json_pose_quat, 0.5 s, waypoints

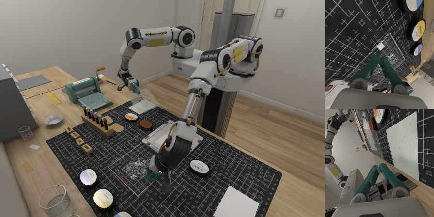R 300 -328 83, 13 92 -37, -5 -37 -93, 0. L 644 158 63, 28 -38 -88, 53 -70 47, 0. Camera 887 446 618, -60 -57 -56, -69 72 0
{"right": {"position": [0.300, -0.328, 0.083], "rotation": [0.559, -0.827, 0.057, -0.040], "gripper": 0.000}, "left": {"position": [0.644, 0.158, 0.063], "rotation": [0.230, 0.920, 0.308, 0.077], "gripper": 0.000}}

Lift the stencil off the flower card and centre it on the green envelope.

{"right": {"position": [0.299, -0.333, 0.081], "rotation": [0.557, -0.828, 0.057, -0.041]}, "left": {"position": [0.644, 0.158, 0.064]}}
